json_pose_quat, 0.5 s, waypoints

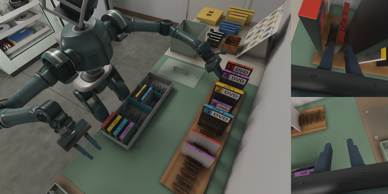R 482 -418 293, 71 0 -71, 0 -100 0, 31. L 712 363 119, 71 2 -71, 2 -100 0, 22. Base. Camera 795 -466 892, -39 47 -79, 82 57 -7
{"right": {"position": [0.482, -0.418, 0.293], "rotation": [0.001, 0.923, -0.001, 0.384], "gripper": 0.031}, "left": {"position": [0.712, 0.363, 0.119], "rotation": [0.004, -0.924, -0.011, -0.383], "gripper": 0.022}, "base": [0.000, 0.000, 0.000]}

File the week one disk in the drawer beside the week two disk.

{"left": {"position": [0.739, 0.364, 0.092], "rotation": [0.006, -0.923, -0.010, -0.385]}}
